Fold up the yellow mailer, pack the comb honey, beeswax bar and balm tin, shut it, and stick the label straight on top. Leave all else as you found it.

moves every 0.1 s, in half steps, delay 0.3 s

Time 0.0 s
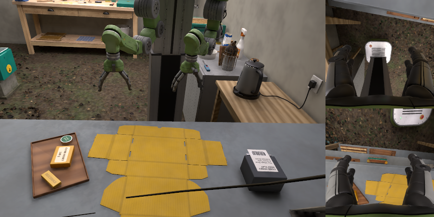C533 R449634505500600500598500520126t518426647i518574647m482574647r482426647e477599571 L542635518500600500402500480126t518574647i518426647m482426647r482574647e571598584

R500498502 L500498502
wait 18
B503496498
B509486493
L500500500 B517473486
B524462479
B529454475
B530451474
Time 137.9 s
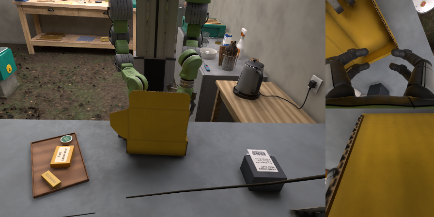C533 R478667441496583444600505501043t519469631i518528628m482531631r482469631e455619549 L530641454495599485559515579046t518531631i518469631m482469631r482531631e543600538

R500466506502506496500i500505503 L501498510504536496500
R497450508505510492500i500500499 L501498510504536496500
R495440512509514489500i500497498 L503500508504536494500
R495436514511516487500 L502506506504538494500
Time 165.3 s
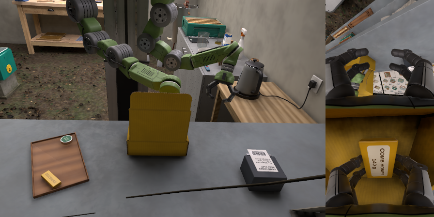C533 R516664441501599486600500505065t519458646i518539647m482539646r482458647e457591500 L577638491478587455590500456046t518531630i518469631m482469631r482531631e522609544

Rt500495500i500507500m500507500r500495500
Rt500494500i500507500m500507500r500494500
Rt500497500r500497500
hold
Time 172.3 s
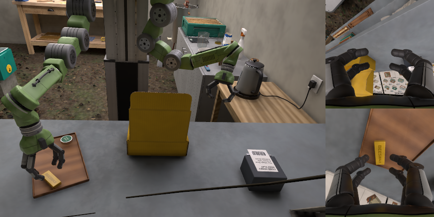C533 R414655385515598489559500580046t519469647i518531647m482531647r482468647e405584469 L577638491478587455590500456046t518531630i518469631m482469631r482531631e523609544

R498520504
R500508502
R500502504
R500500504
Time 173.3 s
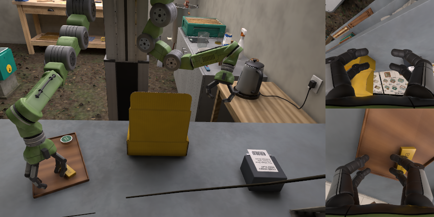C533 R414664384515598489559500580047t519469647i518532646m482532647r482468647e405586467 L577638491478587455590500456046t518531630i518469631m482469631r482531631e523609544

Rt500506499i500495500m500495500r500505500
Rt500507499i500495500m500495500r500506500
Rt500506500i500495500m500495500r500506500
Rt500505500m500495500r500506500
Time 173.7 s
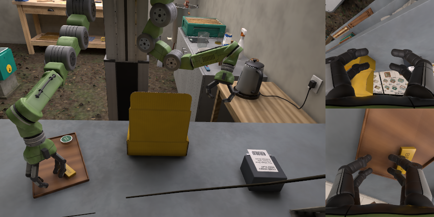C533 R414664384515598488559500580035t519475647i518527646m482526647r482474647e405586467 L577638491478587455590500456046t518531630i518469631m482469631r482531631e523609544

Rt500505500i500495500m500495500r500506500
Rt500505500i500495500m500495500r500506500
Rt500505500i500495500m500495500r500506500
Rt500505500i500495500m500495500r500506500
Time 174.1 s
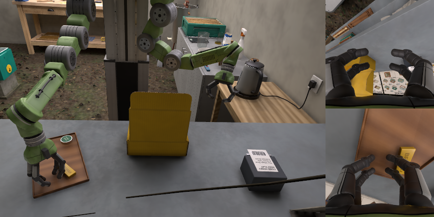C533 R414664385515598489559500580024t519482647i518522646m482521647r482480647e405586467 L577638491478587455590500456046t518531630i518469631m482469631r482531631e523609544

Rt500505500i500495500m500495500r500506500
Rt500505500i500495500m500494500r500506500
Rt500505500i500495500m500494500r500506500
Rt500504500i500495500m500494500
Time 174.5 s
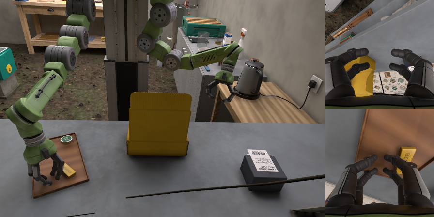C533 R414664384515598489559500580013t519488647i518517646m482515647r482487647e405586467 L577638491478587455590500456046t518531630i518469631m482469631r482531631e523609544

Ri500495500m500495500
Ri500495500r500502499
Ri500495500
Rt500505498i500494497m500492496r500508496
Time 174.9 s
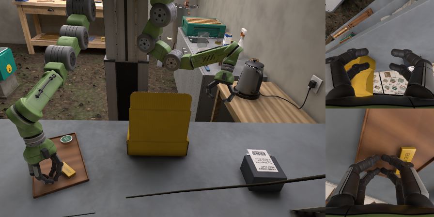C533 R414664384515598488559500580001t519494647i518511647m482509647r482494647e405586467 L577638491478587455590500456046t518531630i518469631m482469631r482531631e523609544

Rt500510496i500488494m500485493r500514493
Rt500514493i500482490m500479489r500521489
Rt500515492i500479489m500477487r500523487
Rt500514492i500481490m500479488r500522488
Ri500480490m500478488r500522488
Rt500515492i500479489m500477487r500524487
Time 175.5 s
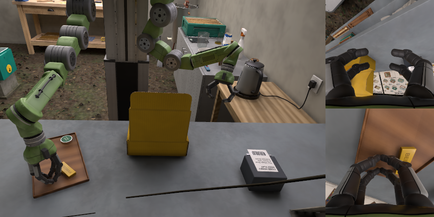C533 R414664384515598489559500580000t519497646i518507646m482505647r482495647e405586467 L577638491478587455590500456046t518531630i518469631m482469631r482531631e523609544

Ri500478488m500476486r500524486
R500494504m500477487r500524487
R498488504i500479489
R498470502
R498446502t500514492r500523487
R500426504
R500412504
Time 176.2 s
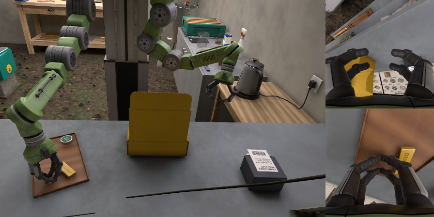C533 R414663385515598489559500580000t519497646i518507646m482505647r482495647e405586468 L577638491478587455590500456046t518531630i518469631m482469631r482531631e523609544

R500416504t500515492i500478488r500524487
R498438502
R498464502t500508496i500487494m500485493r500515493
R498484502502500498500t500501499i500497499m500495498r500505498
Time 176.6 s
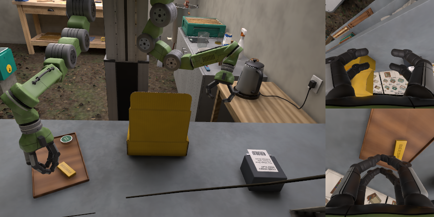C533 R414651385515598488559501580000t519497646i518507646m482505647r482495647e405584470 L577638491478587455590500456046t518531630i518469631m482469631r482531631e523609544

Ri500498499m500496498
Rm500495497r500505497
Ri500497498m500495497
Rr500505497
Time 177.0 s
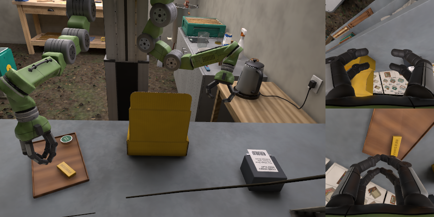C533 R413640385516598489559500580000t519496646i518508646m482506647r482494647e405580469 L577638491478587455590500456046t518531630i518469631m482469631r482531631e523609544

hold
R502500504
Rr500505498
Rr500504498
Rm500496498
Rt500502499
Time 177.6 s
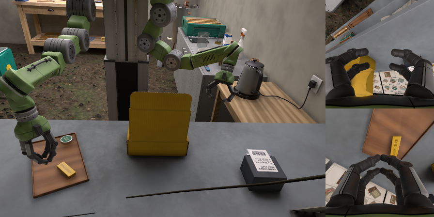C533 R414640385516598489559499580000t519496646i518509646m482506647r482494646e405579469 L577638491478587455590500456046t518531630i518469631m482469631r482531631e523609544

Rt500501499i500497499r500504498
R502500506t500494500i500504500m500504500r500496500
R503504510500500502500t500481501i500516501m500518501r500482501
R507508515t500475500i500524501m500527500r500473500
R511512517502500502500t500479500i500520501m500523500r500477500
R513516519i500512500
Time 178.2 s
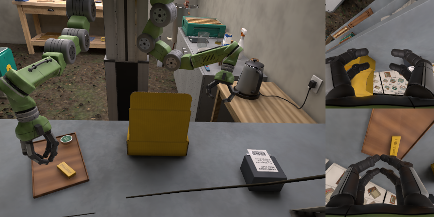C533 R414641385516598489559499580002t519492646i518510646m482508646r482492646e405580469 L577638491478587455590500456046t518531630i518469631m482469631r482531631e523609544

R514518521502502502500m500505500r500495500
R514518523i500501500m500501500r500499500
R514516523
R512516521502500502500m500499500r500501500
